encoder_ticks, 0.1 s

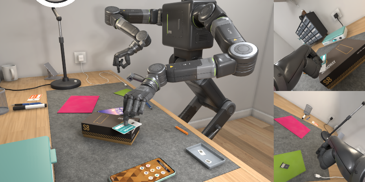R joints 95 16 -117 127 -142 99 -43, 395 -47 112, 20 1 -98, 93 -30 19, 0, tips 21 44 80, 18 48 125, 6 44 74, -10 40 66, -22 39 60. L joints 33 60 -50 99 -8 -64 91, 547 458 65, 40 29 -87, -71 -50 -50, 0, tips 21 -44 81, 17 -48 125, 6 -43 75, -10 -40 67, -22 -39 60. Torso joints 279. Camera 765 1015 377, -39 -86 -32, -91 41 1
3134,2226,715,3489,436,3175,1557,0,21,44,80,18,48,125,6,44,74,-10,40,66,-22,39,60,2418,2730,1481,3170,1958,1319,3081,0,21,-44,81,17,-48,125,6,-43,75,-10,-40,67,-22,-39,60,279

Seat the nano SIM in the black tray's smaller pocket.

3134,2226,715,3489,437,3175,1556,0,21,44,80,17,48,124,6,44,75,-10,40,67,-22,38,61,2424,2712,1479,3170,1954,1304,3073,0,22,-44,80,17,-47,125,6,-43,74,-10,-40,67,-22,-39,60,279
